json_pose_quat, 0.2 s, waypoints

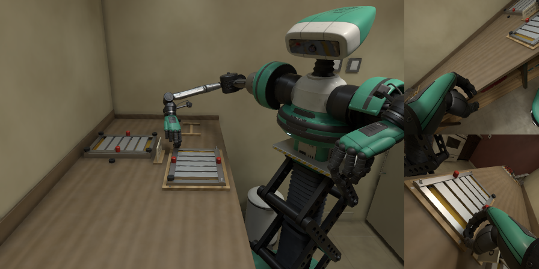R 352 -483 53, 0 0 -100, 24 97 0, 19, tips 15 28 124, 24 62 125, 7 63 126, -10 40 63, -21 39 57. L 327 309 285, -1 0 -100, -88 48 1, 16, tips 15 -31 125, 23 -61 126, 7 -62 126, -10 -40 66, -21 -39 59. Base. Camera 844 552 573, -49 -79 -38, -86 52 3
{"right": {"position": [0.352, -0.483, 0.053], "rotation": [0.002, 0.122, 0.993, 0.001], "gripper": 0.019, "thumb": [0.015, 0.028, 0.124], "index": [0.024, 0.062, 0.125], "middle": [0.007, 0.063, 0.126], "ring": [-0.010, 0.040, 0.063], "little": [-0.021, 0.039, 0.057]}, "left": {"position": [0.327, 0.309, 0.285], "rotation": [0.006, 0.511, -0.860, -0.003], "gripper": 0.016, "thumb": [0.015, -0.031, 0.125], "index": [0.023, -0.061, 0.126], "middle": [0.007, -0.062, 0.126], "ring": [-0.010, -0.040, 0.066], "little": [-0.021, -0.039, 0.059]}, "base": [0.000, 0.000, 0.000]}

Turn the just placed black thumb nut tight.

{"right": {"position": [0.352, -0.484, 0.054], "rotation": [0.002, 0.354, 0.935, 0.001], "gripper": 0.004, "thumb": [0.016, 0.045, 0.120], "index": [0.023, 0.056, 0.124], "middle": [0.006, 0.052, 0.121], "ring": [-0.010, 0.040, 0.060], "little": [-0.020, 0.039, 0.054]}, "left": {"position": [0.327, 0.310, 0.284], "little": [-0.021, -0.039, 0.058]}, "base": [0.000, 0.000, 0.001]}
